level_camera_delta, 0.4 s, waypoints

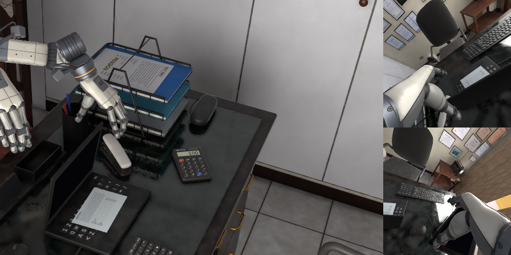R -302 811 1062, 0 100 0, 70 0 -71, 96, tips 15 -12 123, 21 106 124, 4 106 125, -13 107 122, -28 104 102. L -146 982 1334, -8 100 -1, -94 -7 34, 96, tips 15 12 123, 21 -106 124, 4 -106 125, -13 -107 122, -28 -104 102. Camera 1212, 6 58 81, 99 -10 0

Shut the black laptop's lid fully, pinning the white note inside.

R500500500 L495507456501499491500
